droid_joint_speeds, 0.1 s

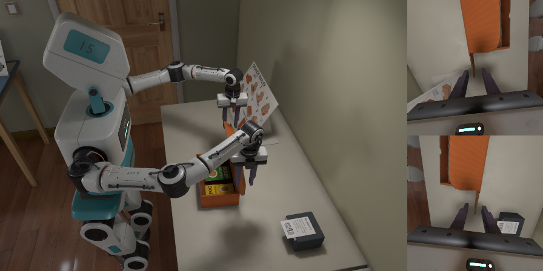R joints 98 18 -88 53 94 -100 -58, 596 -166 212, -3 0 -100, 100 5 -3, 40. L joints 94 23 -79 61 88 -104 -48, 578 176 212, -3 0 -100, -100 -5 3, 40. Torso joints 377. Base. Camera 424 -929 1156, 2 74 -67, 100 -4 -2

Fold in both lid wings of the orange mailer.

[0.00, 0.00, 0.00, 0.00, 0.00, 0.00, 0.00, 1.00, 0.00, 0.01, 0.00, 0.00, 0.00, 0.00, -0.01, 1.00, 0.000, 0.000, 0.000, 0.00]
